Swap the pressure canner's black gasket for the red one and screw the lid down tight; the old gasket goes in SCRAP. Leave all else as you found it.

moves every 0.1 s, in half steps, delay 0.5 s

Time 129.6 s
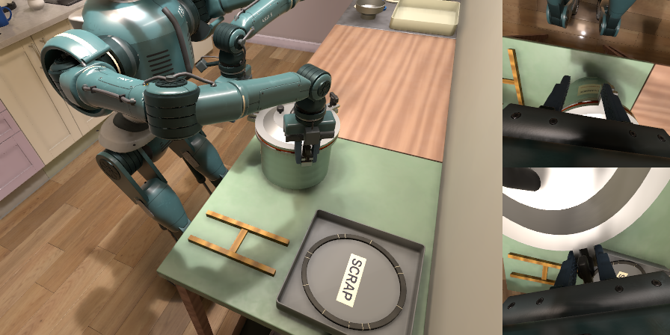C545 R528646403500600500600500508029e466576361 L483637445500600500549500587051e530570504

L542502466
L518500465
L496500462
L484500461e495494452
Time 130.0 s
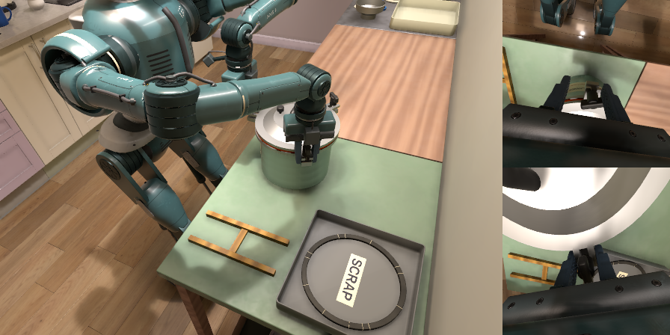C545 R528646403500600500600500508029e466576361 L489637449500600500549500587051e531571511

L473500471e494488460
L467500486e494492468
L453500510
L447500527
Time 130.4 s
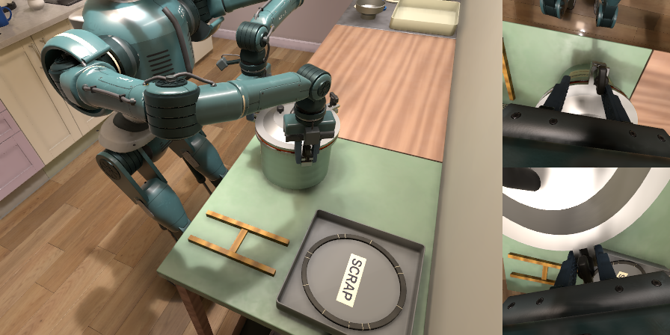C545 R528646403500600500600500508029e466576361 L495637441500600500549500587052e531572507

L458500534
L480500533
L502500536
L518500537
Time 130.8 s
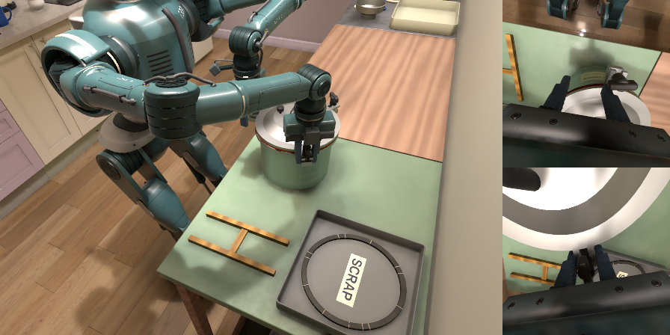C545 R528646403500600500600500508029e466576361 L490637438500600500549500587052e530571500

L527500529
L529500520
L523500517
L517500519
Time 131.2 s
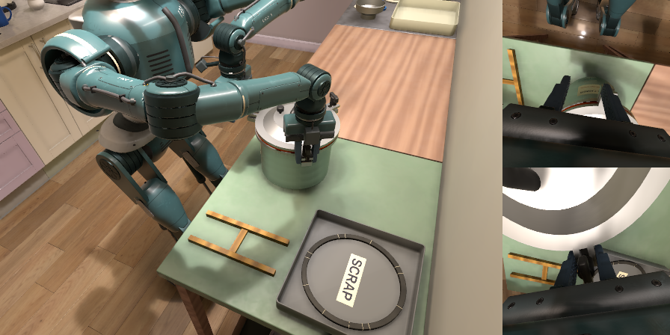C545 R528646403500600500600500508029e466576361 L483637445500600500549500587051e530570503

L522502505
L528502491500500500477
L521500489
hold
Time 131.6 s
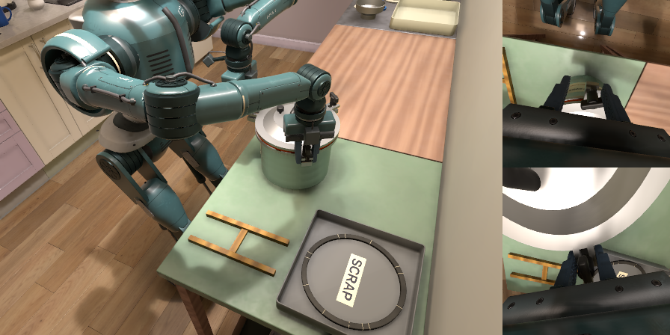C545 R528646403500600500600500508029e466576361 L488637450500600500549500587051e531571512

hold
hold
hold
L502500500500540500500
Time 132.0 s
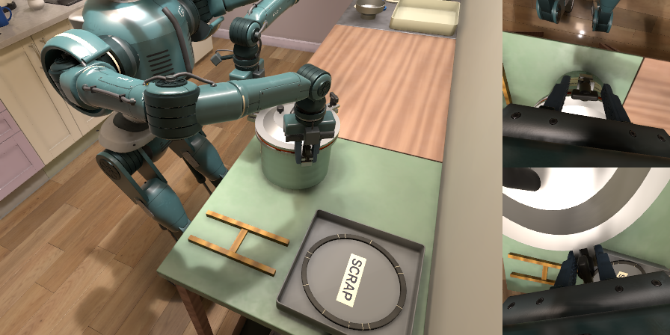C545 R528646403500600500600500508029e466576361 L493638451500600500549500587046e531572515

L502500500500582500500e500500500
L502500500500598500500
L502500500500598500500
L502500500500600500500
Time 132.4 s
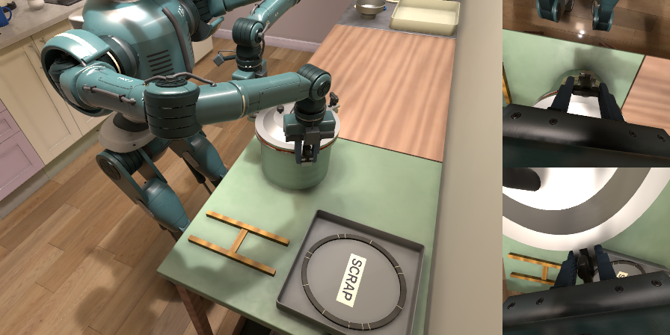C545 R528646403500600500600500508029e466576361 L493638450500600500549500587039e531572515

L502500500500600500500
L502500500500598500500e502504504
L502500500500598502500
L502500498500600502500
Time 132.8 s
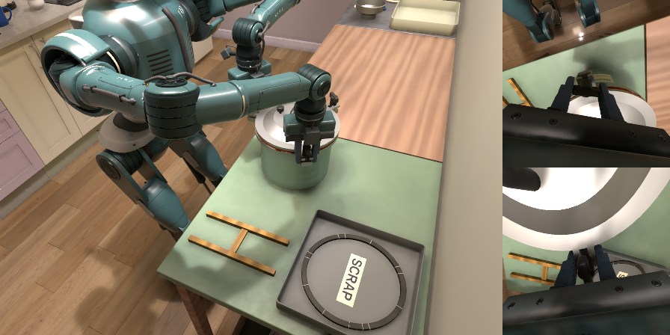C545 R528646403500600500600500508029e466576361 L493638451500600500592500540039e531573515

L502500498500600502500
L502500498500598502500e500504500
L502500498500596502500
L502500498500592502500
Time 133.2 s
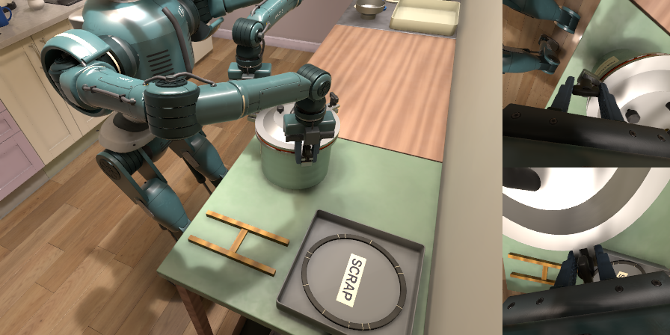C545 R528646403500600500600500508029e466576361 L494638451500600500595500468039e531575515

L502500498502584502500
L502500498502574502500
L502500498502566502500e500498498
L502500498502556500500
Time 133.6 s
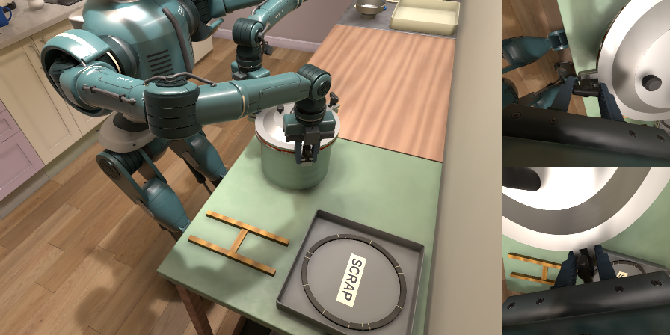C545 R528646403500600500600500508029e466576361 L494638450501600500542499409039e531576515

L502500498502548500500
L502500500502540500500
L502500500500530500500
L502500500502518500500
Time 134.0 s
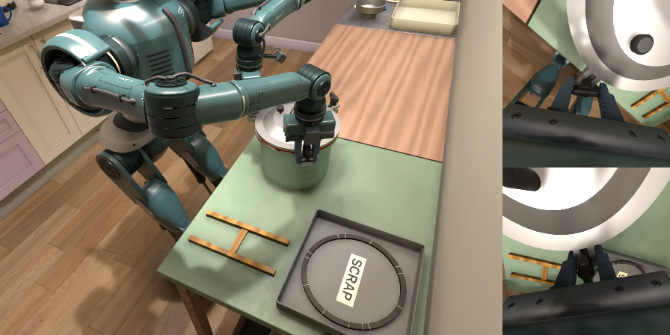C545 R528646403500600500600500508029e466576361 L494638450500600500495500400039e532577515

hold
hold
L502500500502544500500
L502500500500588500500
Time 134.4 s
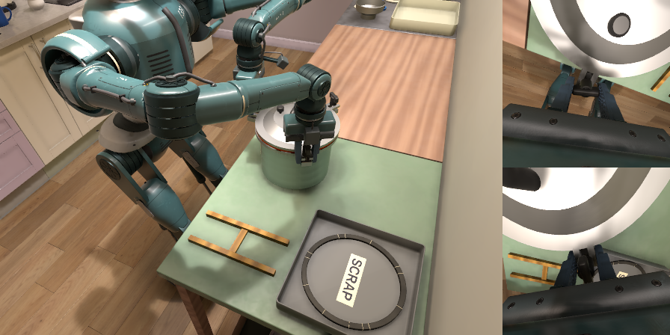C545 R528646403500600500600500508029e466576361 L494638450500600500466500406039e532578515

L502500500500600500500
L502500500500592500500e500500500
L502500500500584500500
L502500500500574500500
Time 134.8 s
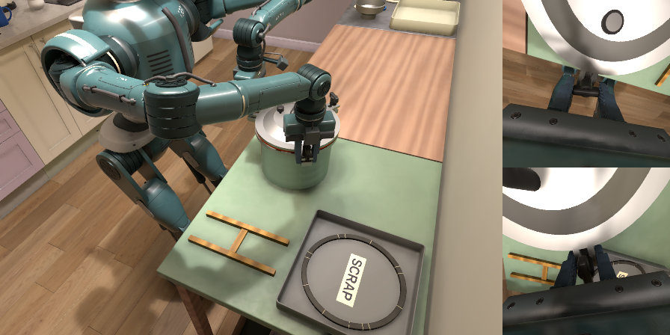C545 R528646403500600500600500508029e466576361 L494638450500600500452500412039e532578515

L502500500500564500500
L502500500500554500500
L502500500500546500500
L504500500500536500500
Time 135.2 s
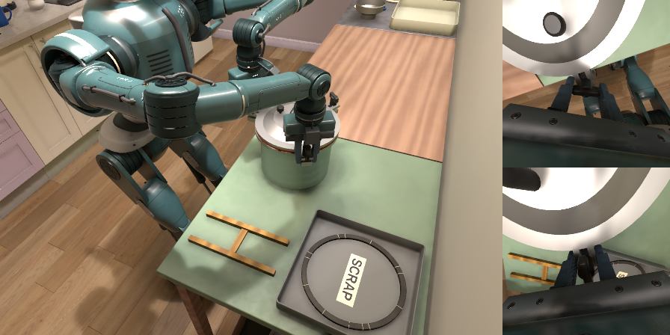C545 R528646403500600500600500508029e466576361 L494638450500600500407500462039e532579515

L504500500500520500500
hold
hold
L500500500
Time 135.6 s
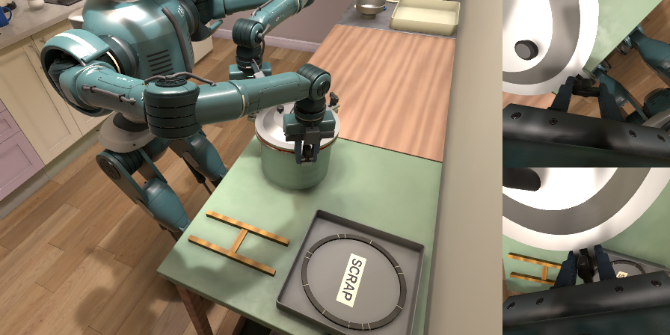C545 R528646403500600500600500508029e466576361 L494638450500600500400500502039e532580515

hold
hold
hold
R500500500500500500523 L502500500500500500512
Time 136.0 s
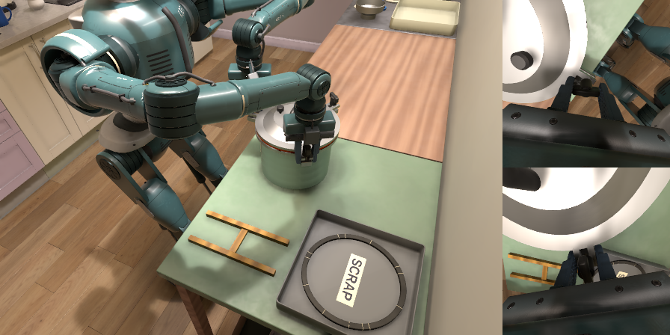C545 R528646403500600500600500508029e466576361 L494638450500600500401500511039e532581515

hold
hold
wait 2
R500490500 L500490500
R500476498 L502478500
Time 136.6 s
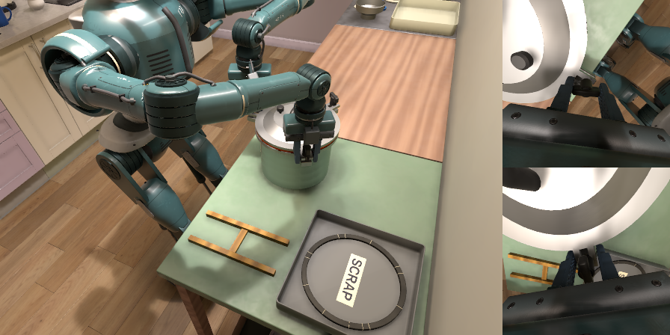C545 R528646403500600500600500508042e466576361 L494638450501600500401501511049e532581515

R498466498 L502468500
R496466498500498500500 L500462500
R498476500500478500500 L500446500502498500500
R500490500500454500500 L502430500500492502500
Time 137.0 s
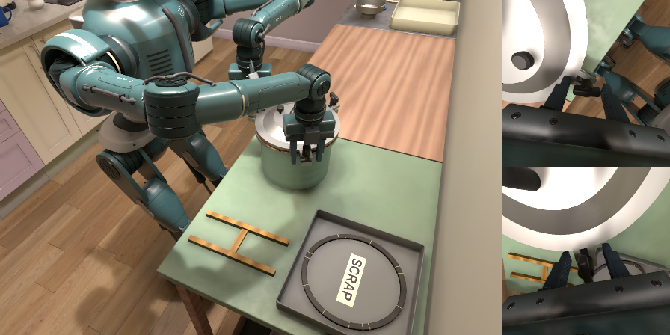C545 R528645403500600500600500508052e466575361 L494637450500600500401500511051e532580515

R500500500500428502500 L516436501500460500500
R500502500500408502500 L532456504500422500500e491464522
R500500500500398500500 L540478502502400500500e493472524
R500500500500394500500 L542492504500394500500e493482524
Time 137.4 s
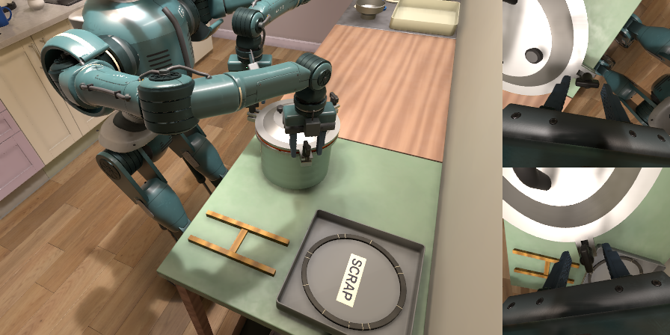C545 R527639402501600500599499514052e465572361 L494628450500600500401500511051e531576515

R500500500500394500500 L544498504500392500500e495492524
R502500500498394500500 L544500504500392498500e495490520
R500500500498396500500 L544500504502392498500e495490516
R500500500500396502500 L542500504500392500500e493490514
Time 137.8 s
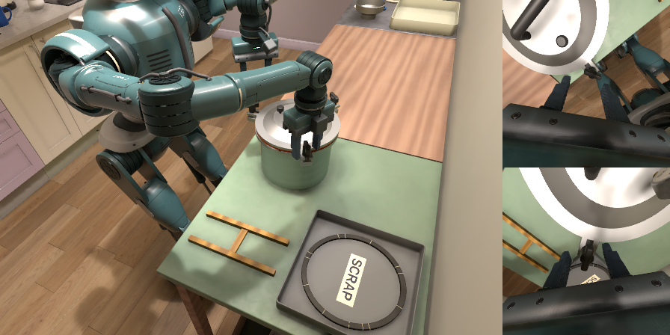C545 R527639402500600500572500569052e465574360 L500618450500600500407500463051e530569519

R500500500500394502500 L542500504500392500500e493488516
R500500500500394500500 L544500504500392498500
R500500500500396500500 L542500504502394498500
R500500500500394500500 L542500504500392500500e496492508
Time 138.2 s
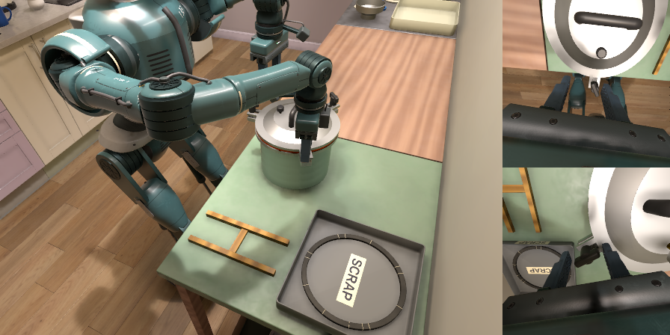C545 R527639402501600500503500600052e465576360 L509618451500600500462500408051e529567524

R500500500500394502500 L544502504500392500500e496490508
R500500500498396502500 L542500504500392498500e496490506
R500500500500396500500 L542500504502394498500e496490502
R500500500500394500500 L542500504500392500500e496490502
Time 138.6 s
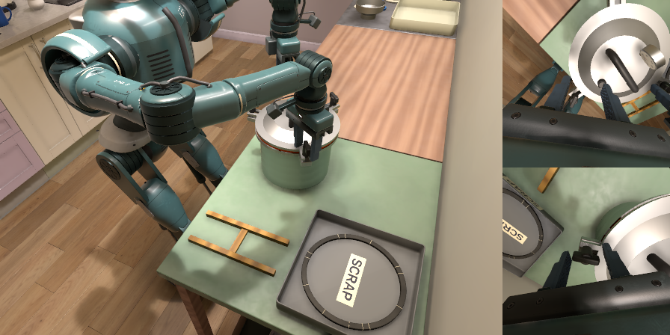C545 R527639402500600500432500573052e465577360 L518618452500600500539500408051e528565526

R500500500500394500500 L542500502500392500500e496488500
R500500500500394502500 L544500502500392498500
R500502500500396502500 L544500504502392498500
R500500500500396500500 L542500504500392498500
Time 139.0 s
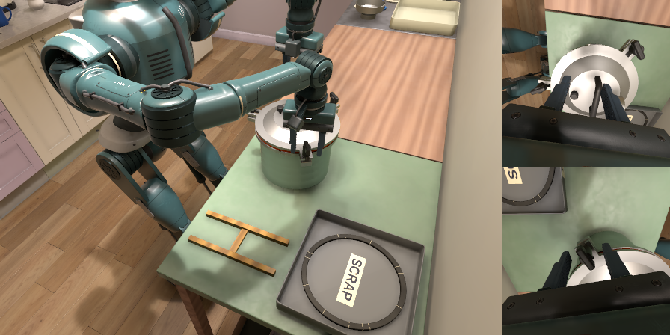C545 R527639402500600500400500505052e465579360 L527618453500600500593500464051e527563528

R500500500500394500500 L542500504500392500500e498492496
R500500500498396500500 L542500504500392500500e496486494
R500500500498410500500 L542500504500392498500e496486492
R500500500500428500500 L542502504500392498500e498492492
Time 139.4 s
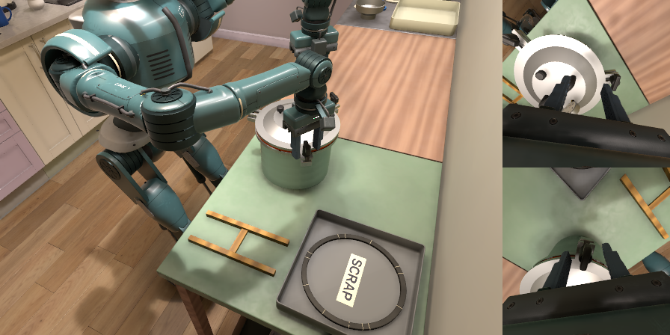C545 R527639402500600500425500434052e465580359 L536618453500600500591500542051e526561528

R500500500500456502500 L540514504500400498500e503500490
L536534504500410500500e505506488
L522544503500442500500
R500500500500500500500 L508542500500476500500
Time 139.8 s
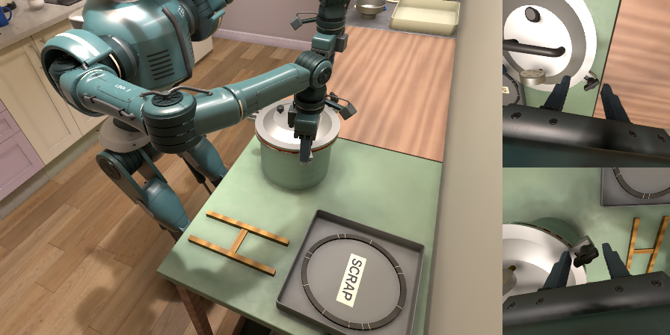C545 R527639402501600500489500401052e465581359 L545618454500600500533500594051e526559526

L500526500
hold
L500500500
hold
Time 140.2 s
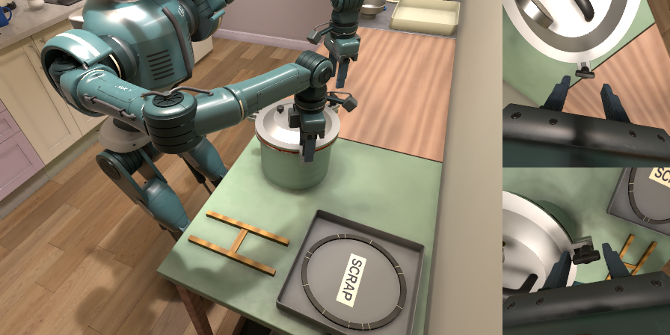C545 R527639402500600500509500400052e466581359 L553624454500600500472500596051e526560524

L500500500
L498508500500502500500
R502500498 L498518498500504500500
L498530498
R500500500 L498540498
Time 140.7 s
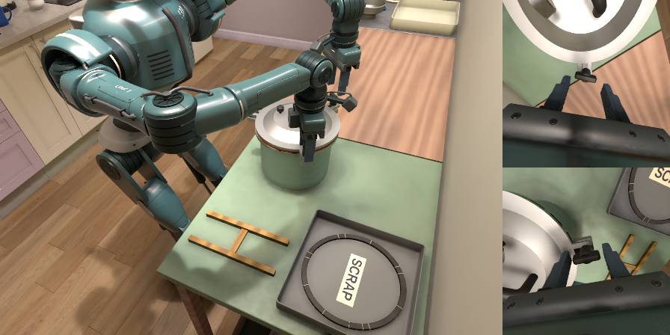C545 R527639402500600500509500400052e466581359 L553627454500600500470500595051e527561524

L498540500500502498500
L498530500
L500516500500500500500
hold
hold
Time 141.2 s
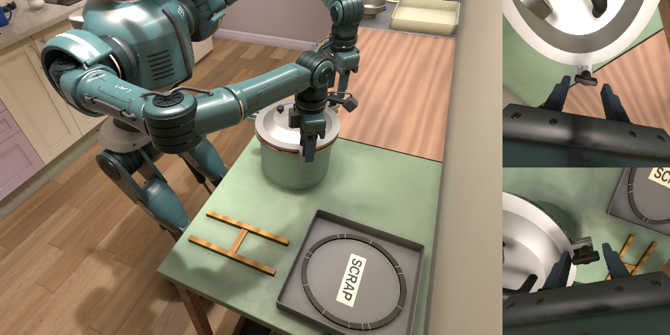C545 R528639402500600500509500400052e466581360 L552632454500600500471500596051e528564524

R500500500500502500477 L500500500500500500478
hold
hold
hold
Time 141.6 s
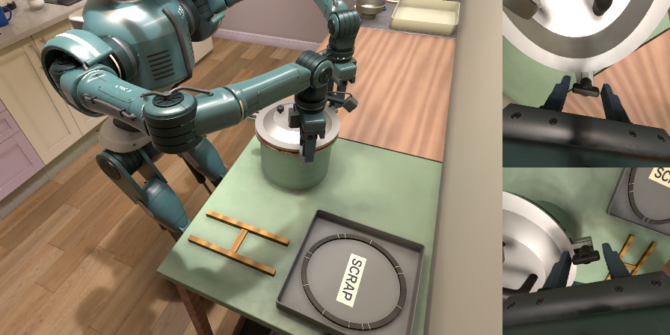C545 R528639402500600500509500400052e466581359 L552637454500600500472500596051e529566524

hold
hold
R500500500500544498500 L500500500500544500500e500500500
R500500500500588498500 L500500500500588500500
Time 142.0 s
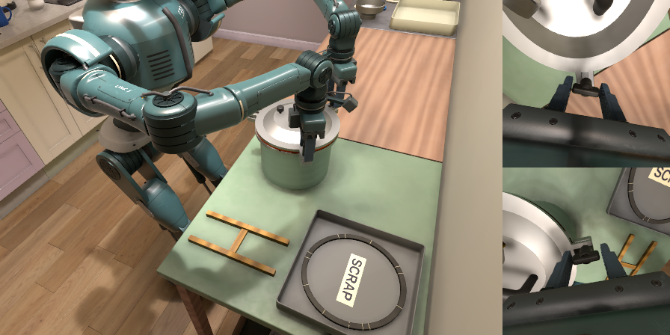C545 R528639402500600500508500400040e466581359 L552637454500600500472500596039e529566524

R500500500500608498500 L500500500500606502500
R500500500500608498500e500488500 L500500500500608502500e502510502
R500500500500608498500 L500500500500608502500
R500500500500610498500 L500500500500608502500
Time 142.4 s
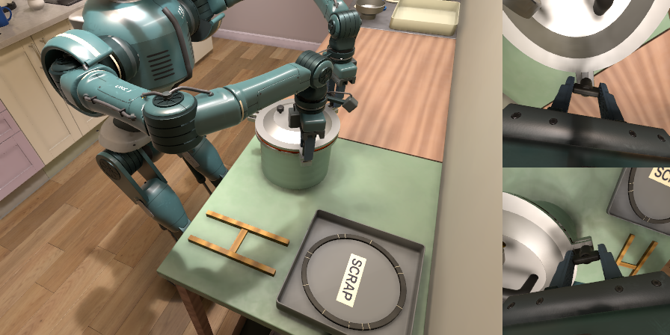C545 R528639402500600500496500400039e466581359 L552637454500600500484500599038e529566524

R500500500500610498500 L500500500502608502500e502508500
R500500500498608498500 L500500500502608502500
R500500498498608498500 L500500500502608502500
R500500498498608498500 L500500500502608502500e502508498
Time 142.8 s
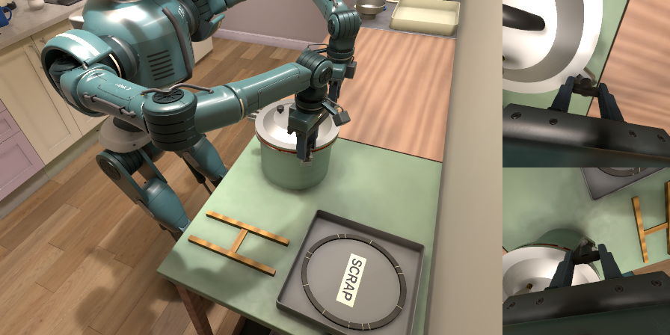C545 R528639402499600500426500433039e466579360 L552637454501600500559500581038e529568524

R500500498498600498500 L500500500502598502500
R500500498498592498500 L500500500502590502500
R500500498498584498500 L500500500502582502500e502504494
R500500498498574498500 L500500500502572502500
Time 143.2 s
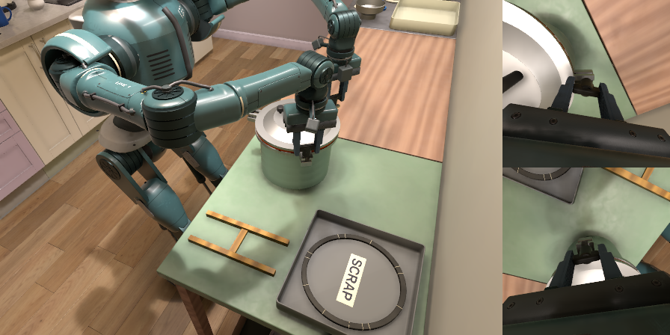C545 R528639402499600501400499506039e466579360 L552637454501600499599499515038e529571525

R500500498498562498500 L500500500502562502500
R500500498498554498500 L500500500502554502500
R500500498498544498500 L500500500504544502500
R500500498498536498500 L500500500504534502500
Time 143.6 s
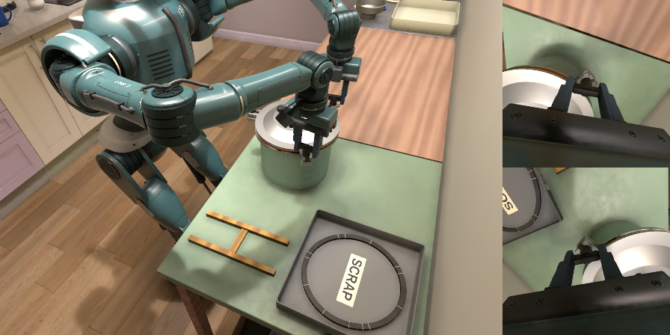C545 R528639402499600501427499568039e466578360 L552637454501600499587499450038e530572526

R500500498498520498500 L500500500502520500500
hold
hold
R500500498498546498500 L498500502502546500500e500496496
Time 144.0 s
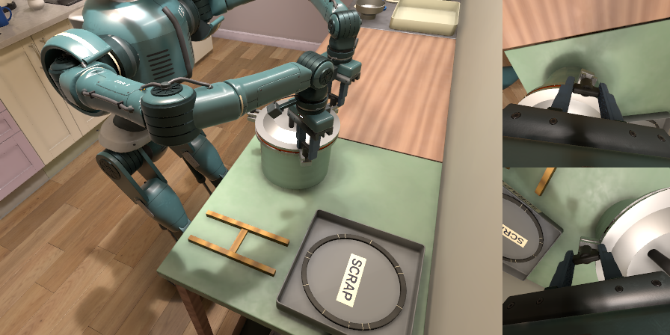C545 R528639402500600501459499591039e465577360 L552637454501600499560499420038e530573526

R500500498498590498500 L498500502502590500500
R500500498498602500500 L498500502502602500500
R500500500498594500500e502486504 L498500502502594500500e500504496
R500500500498586500500 L498500502502584500500
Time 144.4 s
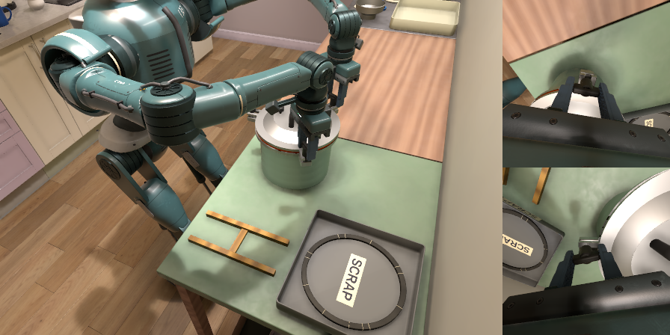C545 R528639402500600501467499594039e465577360 L552637454500600499553499415038e530574526

R500500500498576500500 L498500502502576500500
R500500500498566500500 L498500502502566500500
R500500500498556500500 L498500502502558500500
R500500500498540500500 L498500502502540500500e500494496
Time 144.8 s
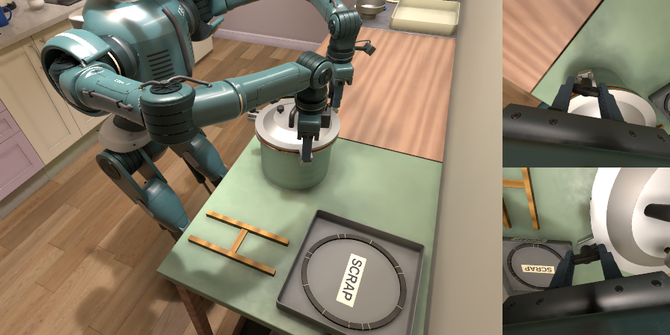C545 R528639402500600501532499595039e465576360 L552637454500600499490499400038e530574526

R500500500498526500500 L498500502502526500500
R504500500500522500500 L498500504502520500500
R500500500500500500500 L500500500500500500500
hold
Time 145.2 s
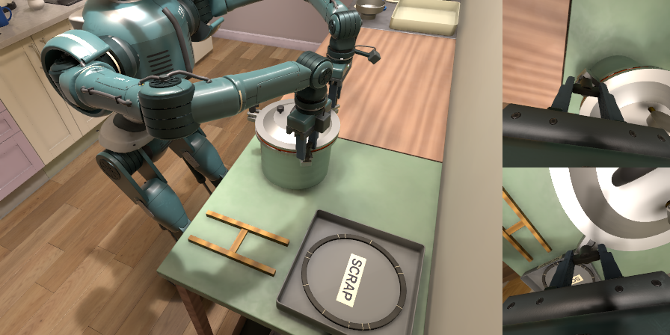C545 R528639402500600501571499571039e465574360 L552637454500600499447499415038e530576526

hold
R500500502
hold
hold
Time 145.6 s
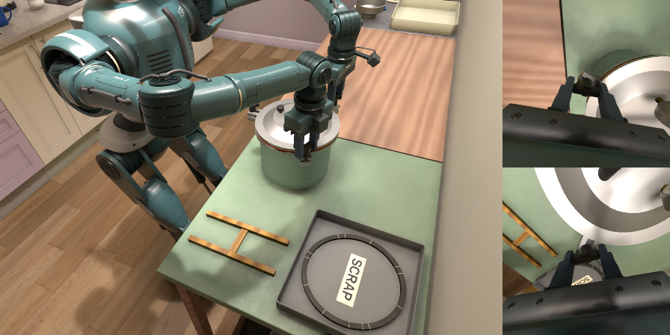C545 R527639402500600500575500566039e465574360 L553637454500600499439500421038e530575526

L500500500500502500500
L500500500500514500500
L500500500500524500500
L500500502500528500500
L500500502500522500500
L500500502500514500500
hold
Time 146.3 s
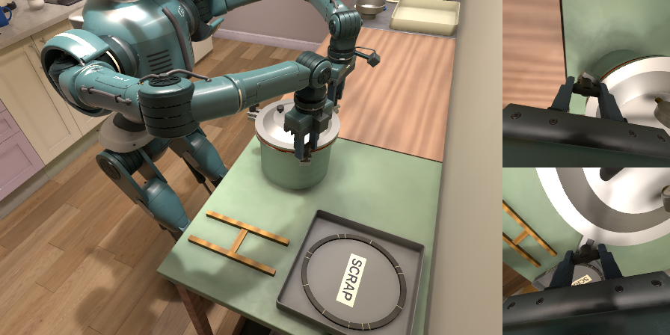C545 R527639402500600500575500566039e465574360 L553637454500600499439500421038e530575526

hold
L500500502500508500512
hold
L500500500
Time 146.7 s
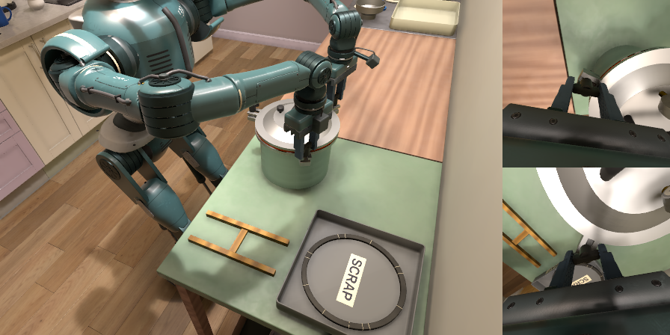C545 R527639402500600500575500567039e465574360 L553637453500600499430500428038e530576526

hold
L500498500
L500488500
L500476500
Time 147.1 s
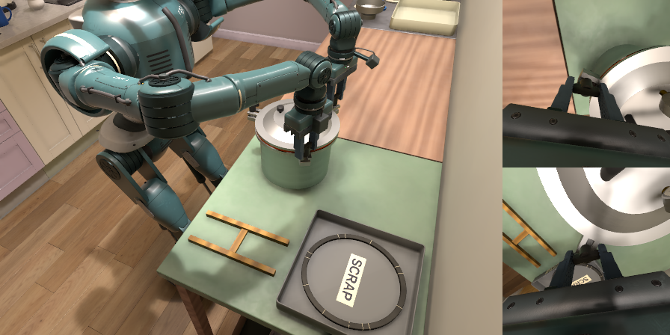C545 R527639402500600500574500567039e465574360 L553637454500600499429500430048e530576526

L500468500
L500464500
L502452500e496476498
L496440500500492500500e494468500
